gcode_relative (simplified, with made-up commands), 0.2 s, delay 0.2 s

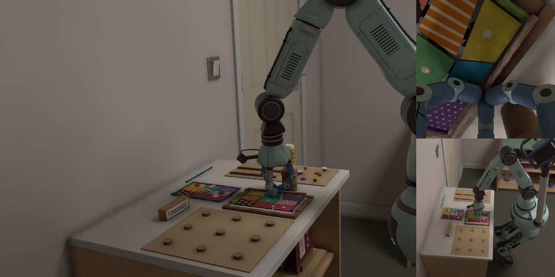R 347 15 815, -2 -13 -99, -12 -98 13, 4, tips 0 -14 133, 7 5 133, -7 4 133. Base. Camera 51 1199 1253, 38 -90 -22, -93 -37 -7

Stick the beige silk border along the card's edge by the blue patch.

G91 G1 X1.9 Y0.2 Z-4.1 A0.0 B-0.1 C-0.7 S0.0
